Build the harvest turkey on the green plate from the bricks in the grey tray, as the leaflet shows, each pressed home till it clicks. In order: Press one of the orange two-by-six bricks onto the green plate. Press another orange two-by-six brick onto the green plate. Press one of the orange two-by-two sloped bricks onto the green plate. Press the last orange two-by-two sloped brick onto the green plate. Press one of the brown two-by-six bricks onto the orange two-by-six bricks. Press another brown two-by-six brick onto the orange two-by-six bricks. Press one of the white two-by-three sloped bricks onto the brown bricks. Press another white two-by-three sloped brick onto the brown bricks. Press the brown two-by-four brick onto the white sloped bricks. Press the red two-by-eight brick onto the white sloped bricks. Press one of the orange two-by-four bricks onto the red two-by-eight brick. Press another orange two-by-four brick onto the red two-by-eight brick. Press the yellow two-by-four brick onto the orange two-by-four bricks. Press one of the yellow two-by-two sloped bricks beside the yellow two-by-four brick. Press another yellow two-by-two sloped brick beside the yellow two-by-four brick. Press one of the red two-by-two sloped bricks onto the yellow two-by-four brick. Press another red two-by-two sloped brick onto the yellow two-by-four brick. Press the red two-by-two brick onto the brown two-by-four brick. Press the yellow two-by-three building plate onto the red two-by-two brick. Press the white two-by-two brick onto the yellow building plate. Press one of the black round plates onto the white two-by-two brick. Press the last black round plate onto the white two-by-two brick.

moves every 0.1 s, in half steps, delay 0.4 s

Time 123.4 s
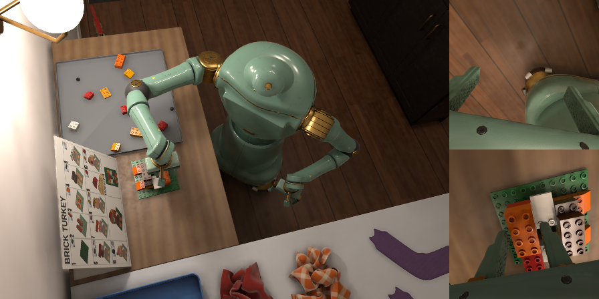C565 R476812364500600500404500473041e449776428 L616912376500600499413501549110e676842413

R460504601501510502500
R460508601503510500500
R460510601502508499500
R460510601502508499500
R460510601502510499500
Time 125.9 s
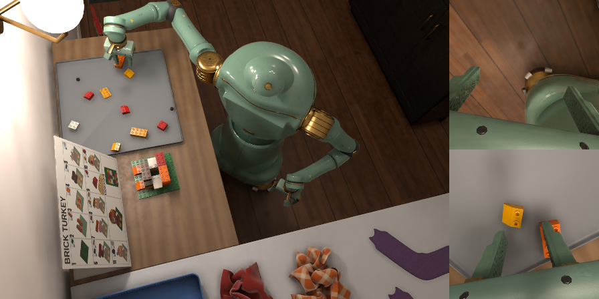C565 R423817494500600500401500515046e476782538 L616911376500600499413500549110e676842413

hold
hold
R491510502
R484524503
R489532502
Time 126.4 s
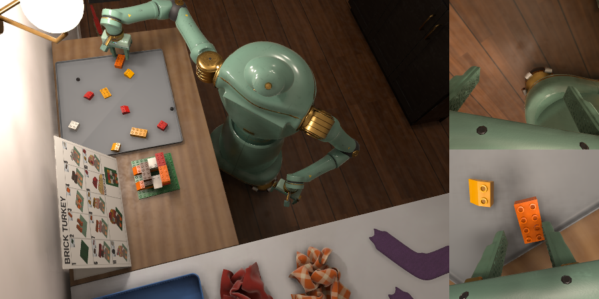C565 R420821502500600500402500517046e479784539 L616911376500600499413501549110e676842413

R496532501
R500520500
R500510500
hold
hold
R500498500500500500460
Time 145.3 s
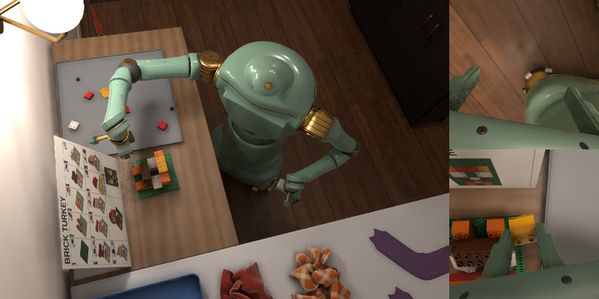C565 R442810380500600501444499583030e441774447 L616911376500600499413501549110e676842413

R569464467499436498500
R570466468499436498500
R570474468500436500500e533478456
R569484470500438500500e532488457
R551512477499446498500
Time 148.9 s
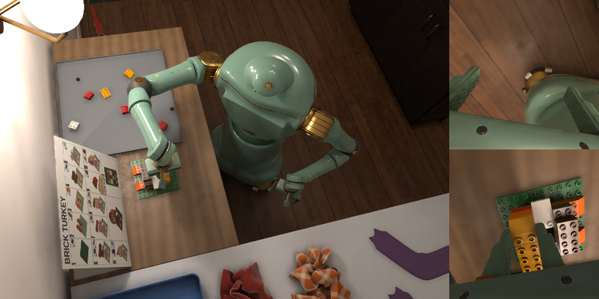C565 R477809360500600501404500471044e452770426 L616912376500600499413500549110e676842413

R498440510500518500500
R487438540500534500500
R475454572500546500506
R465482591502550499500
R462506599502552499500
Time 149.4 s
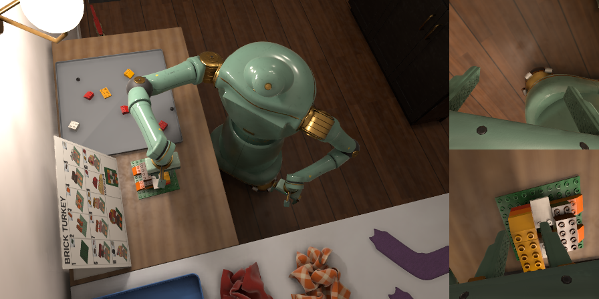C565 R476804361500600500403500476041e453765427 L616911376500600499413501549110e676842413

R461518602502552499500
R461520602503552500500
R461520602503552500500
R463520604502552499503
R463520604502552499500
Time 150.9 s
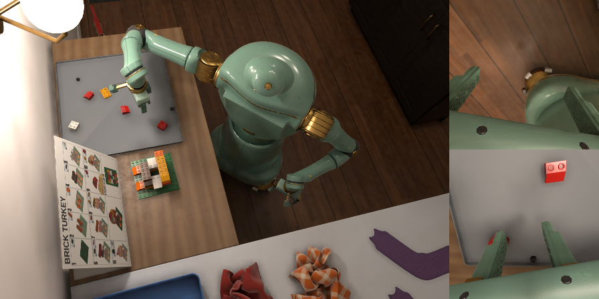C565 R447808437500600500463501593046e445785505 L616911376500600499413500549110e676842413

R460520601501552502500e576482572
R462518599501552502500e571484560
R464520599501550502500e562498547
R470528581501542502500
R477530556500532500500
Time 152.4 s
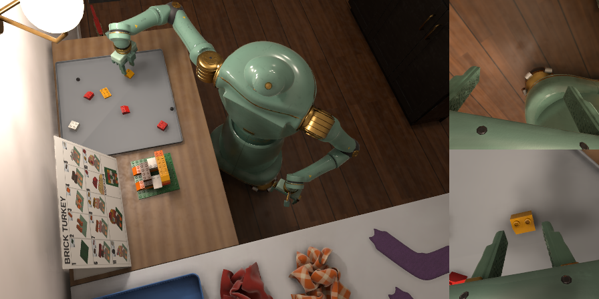C565 R429821486500600500550500587046e476787537 L616911376500600499413501549110e676842413

R501510502500500500460
R500502500500500500460
R500500500500500500469
hold
R502496499500498500500
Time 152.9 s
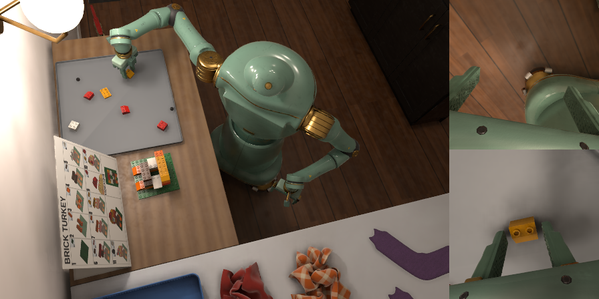C565 R429828486500600500550500587041e476790538 L616911376500600499413501549110e676842413

R505474490500488500500
R510450478500476500500e482478489
R521448448500460500500e466480479
R531462420500446500500
R537472408500440500500
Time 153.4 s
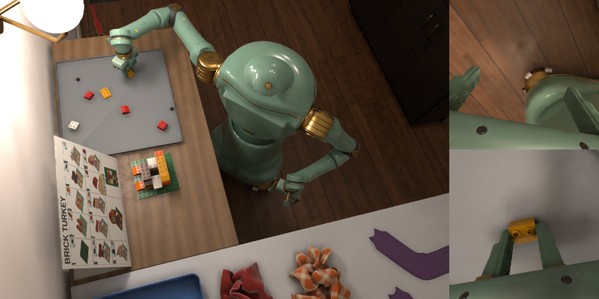C565 R429826485500600500547500588030e476788537 L616911376500600499413501549110e676842413

R540476405499438498500
R541478404499438498500
R538480404499438498500
R538480404499438498500
R538478404499438498500
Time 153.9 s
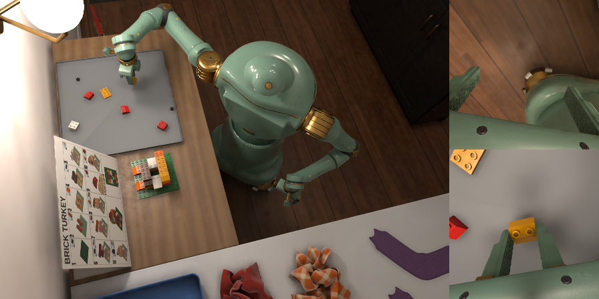C565 R437816464500600501499499600030e463783528 L616912376500600499413501549110e676842413

R538478404499438498500
R538478404500438500500
R540480402500438500500e455504380
R540478402497440500500e471484390
R540476405497440500500e483468398
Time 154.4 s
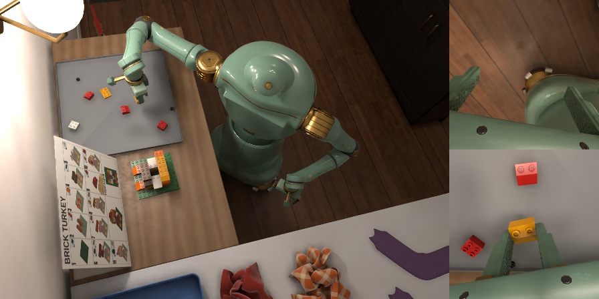C565 R448810438500600501443499582030e445783504 L616911376500600499413501549110e676842413

R538478406499438498500e492466402
R537478405499438498500e501458404
R538478404497440500500
R540478405497440500500
R537484408497440500500
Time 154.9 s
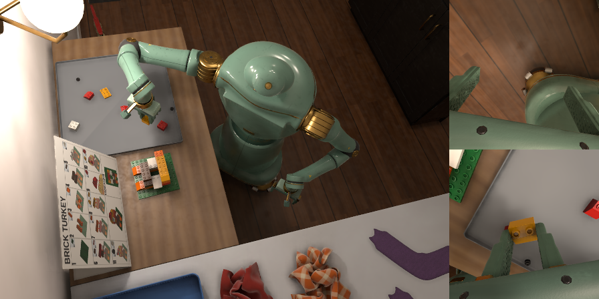C565 R458804411500600501407500536030e437778473 L616912376500600499413501549110e676842413

R530496421497450500500
R523506444497462500500
R511508470497478500500
hold
hold
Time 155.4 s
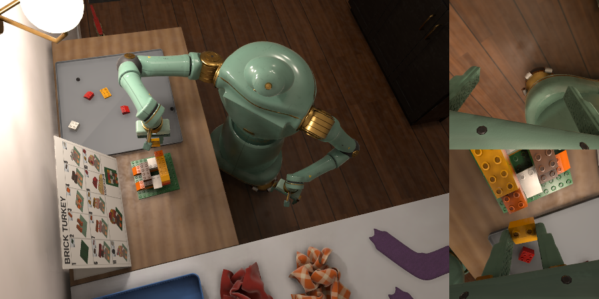C565 R469800386500600501402500481030e442770448 L616912376500600499413501549110e676842413

hold
hold
hold
hold
hold
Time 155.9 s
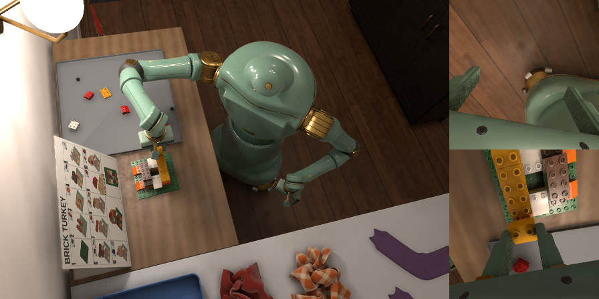C565 R470801382500600500404500472030e443770444 L616911376500600499413501549110e676842413

hold
R500504503
R498512504
R500520503502500499500
R501524502
R500524500
R500518500
R503510500
hold
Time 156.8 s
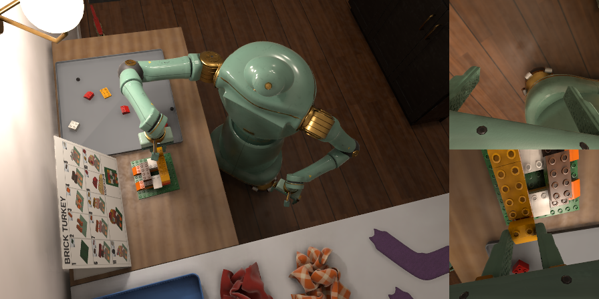C565 R470806382501600501404501472030e442772445 L616912376500600499413501549110e676842413

R502502499
R497502500
R497502500
R500504500
R501510502
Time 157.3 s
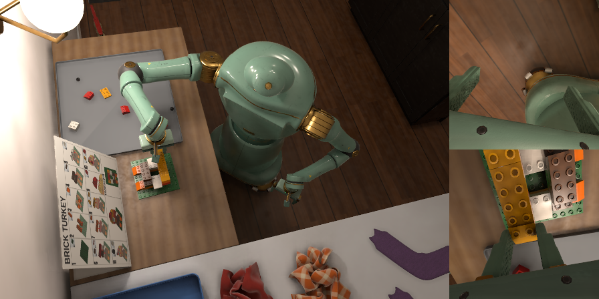C565 R470808382501600501404501472030e442774445 L616911376500600499413501549110e676842413

R501514502
R500520500
R500520500
hold
hold
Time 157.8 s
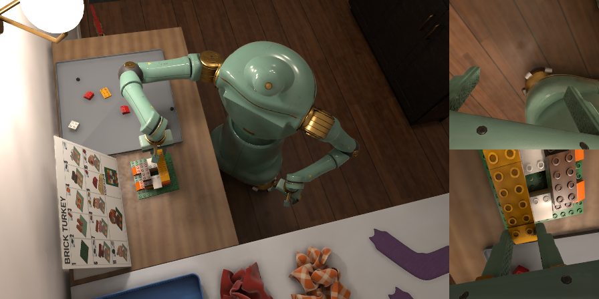C565 R470809382500600500404500472030e442774445 L616912376500600499413500549110e676842413

R500510500
R500502500500500500514
R501500502500500500511
R501498502
hold
R500492500
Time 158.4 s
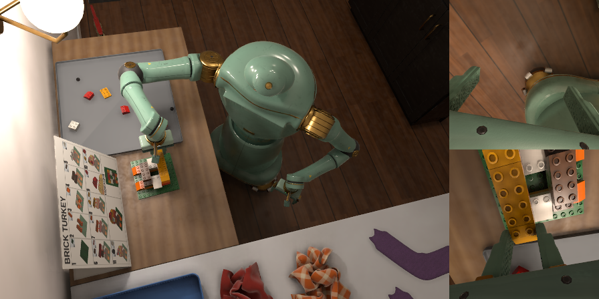C565 R470809382500600500404500472042e442774445 L616912376500600499413500549110e676842413

R495472504500508500500
R488452513500518500500
R463462537500536500500
R436488558500554500503
R424506568500560500500
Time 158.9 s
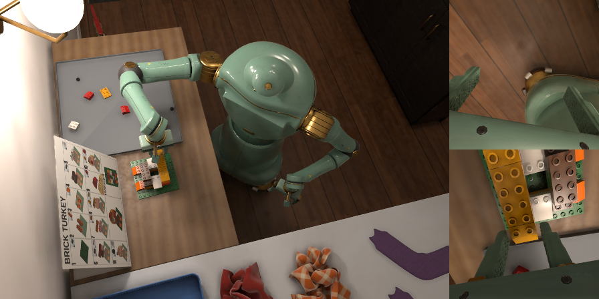C565 R469807382500600501403500474041e442773445 L616912376500600499413501549110e676842413

R425514570501562502500
R427516571501562502500
R425516570501562502500
R425518570500562500500
R425518570500562500505
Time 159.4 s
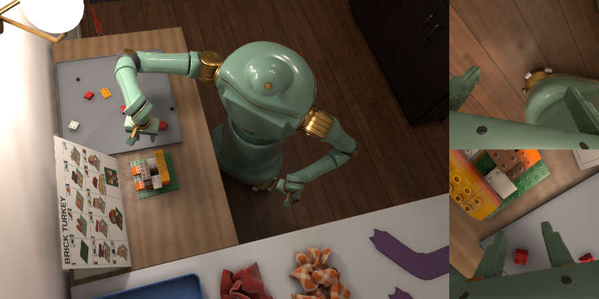C565 R453803397500600500402500522044e438774463 L615911376500600499413500549110e676842413

R424516568501562502500
R424516568503562500497
R425518570503562500500
R425518570501560502500
R425516570501560502500
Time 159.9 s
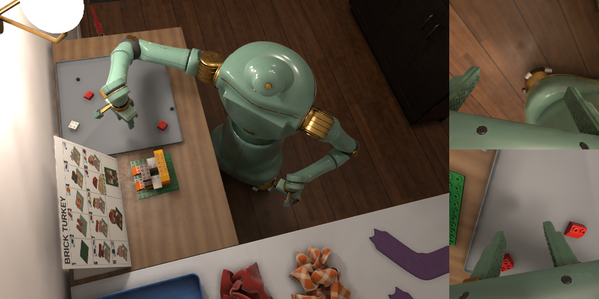C565 R432808416500600500432500573049e438779483 L616911376500600499413500549110e676842413

R425516570501562502500
R424518568501562502500
R424518568501562502500
R424518568500562503500
R427518566500560503500
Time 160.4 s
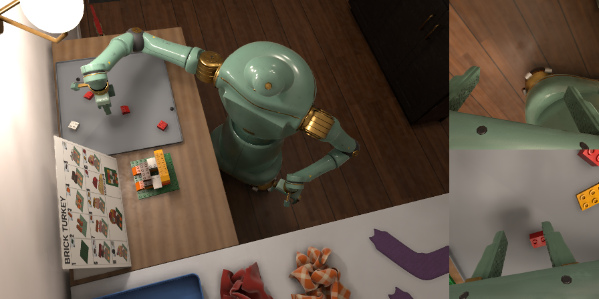C565 R412813435501600500484500599046e441783496 L616911376500600499413500549110e676842413

R442524552501550502500
R460528537501538502500
R479518518501522502500
R492504507
hold
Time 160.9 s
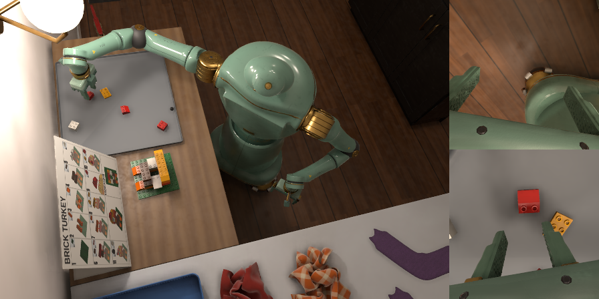C565 R392819453501600500539499592046e443784500 L616911376500600499413500549110e676842413

hold
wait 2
R504512499
R507526499
R504532502
R501530502
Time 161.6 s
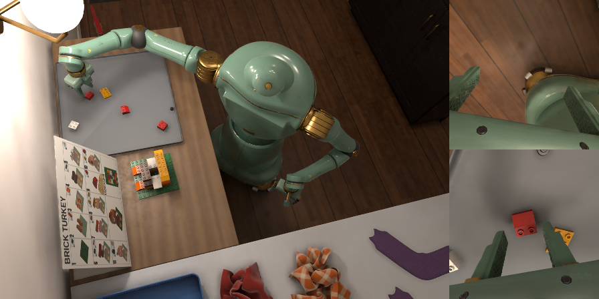C565 R390821455500600501548499588046e443785500 L616911376500600499413501549110e676842413

R500522500
R500510500498498501460
R501502502498498501460
R501500502500500500460
hold
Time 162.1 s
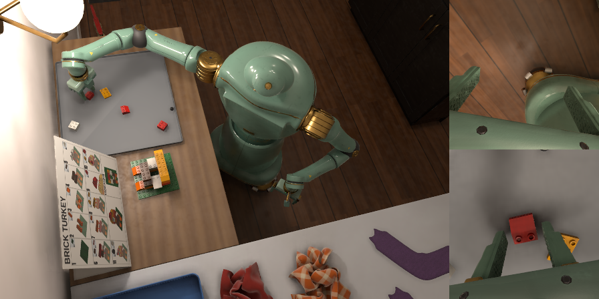C565 R390828455500600501548499588046e444786502 L616911376500600499413501549110e676842413

R502494499
R508472493500490500500
R518448481500478500500
R540446458500462500500
R560458438500450500500
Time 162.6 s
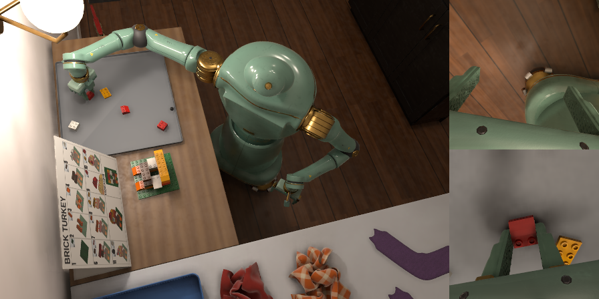C565 R391829455500600501547499588030e444786502 L616911376500600499413501549110e676842413

R570468429502446499500
R573472426500446497500
R572474424499444498500
R572474424499444498500
R574474423500444497500e485482452
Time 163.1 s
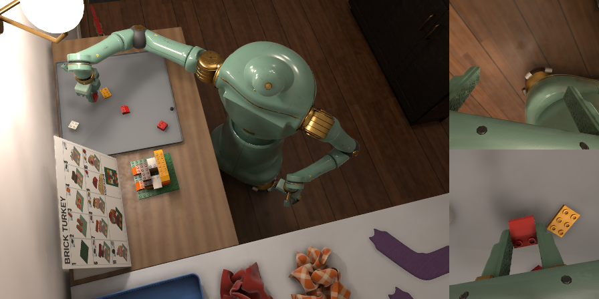C565 R403817442499600501512499599030e442784498 L616911376500600499413501549110e676842413

R574474423500444497500
R572474424500444500500
R573476426499444498500
R573474426499446498500e495472433
R573474426499446498500e499468432
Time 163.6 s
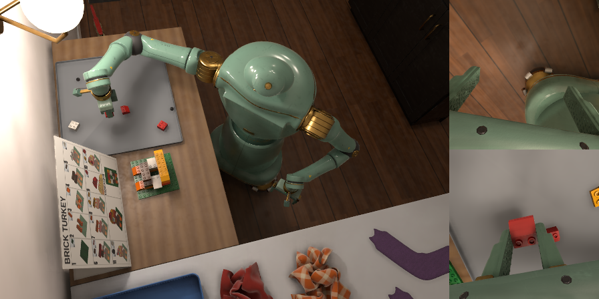C565 R423810421500600501460499591030e439781486 L616912376500600499413501549110e676842413

R572474424499446498500
R572474424499446498500
R572474424499444498500
R572474424498444501500
R572474424498446501500
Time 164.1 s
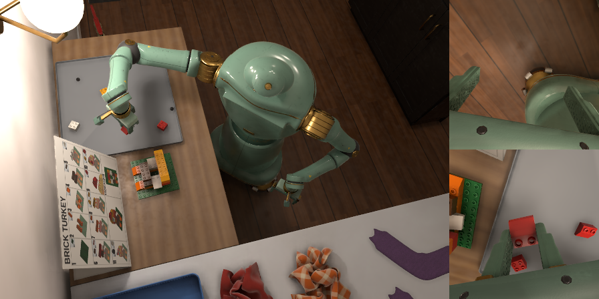C565 R443803401500600501419499558030e438773467 L616911376500600499413501549110e676842413

R572476424499446498500
R572484424499444498500
R569496430499446498500
R551520448499454498500
R528540471499466498500
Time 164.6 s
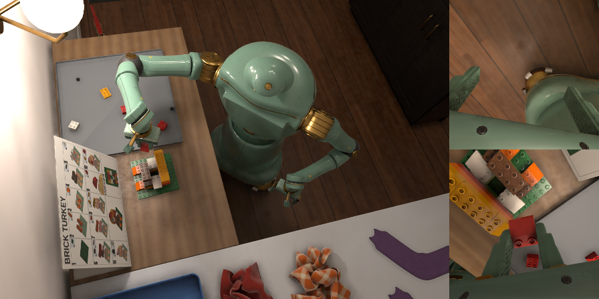C565 R463796379500600501400499509030e444765444 L616911376500600499413501549110e676842413

R509532489499482498500
hold
hold
hold
R500508500500498500500
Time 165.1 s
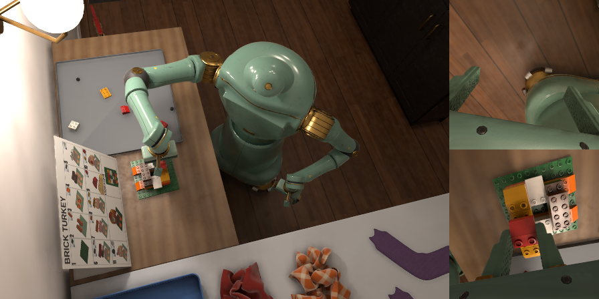C565 R474802368500600501404500472030e450766432 L615912376500600499413501549110e676842413

R500514500
R500510500
R499504498
R502500499
R503500500
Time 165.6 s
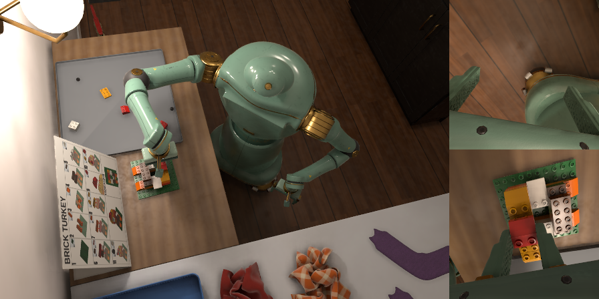C565 R474803368500600501404500471030e449767432 L616912376500600499413500549110e676842413

R503502503
R501502504
R500502503
R498504501
R500508500
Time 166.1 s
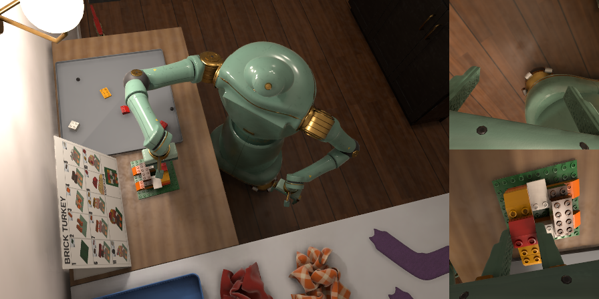C565 R474804367500600501404500471030e449767432 L616912376500600499413501549110e676842413

R500512500
R497518500
R497522500500500500500
hold
hold
R500508500
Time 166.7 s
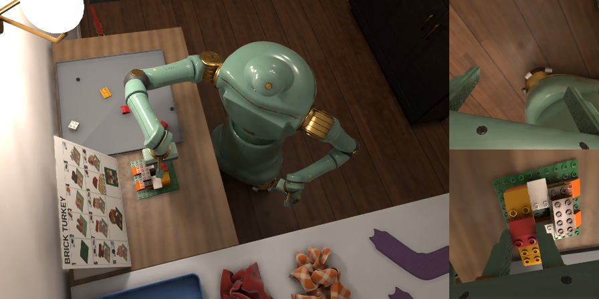C565 R474805368500600500404500471030e449768432 L616911376500600499413500549110e676842413

R500502500500500500515
R500500500500500500511
R498492501
R497466508500506500500
R492448518500514500500
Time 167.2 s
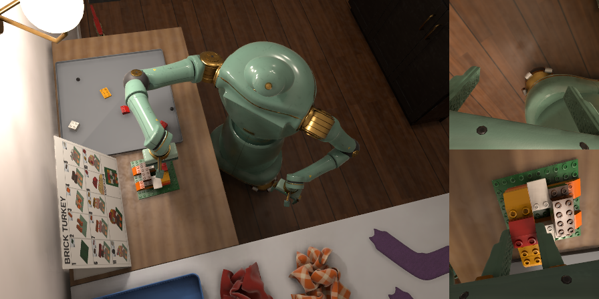C565 R474805367500600500404500471045e449768432 L616912376500600499413500549110e676842413

R474462546500528500500e483492538
R453490577500542500504
R442510589500548500500
R444518591501550502500
R447520591501550502500
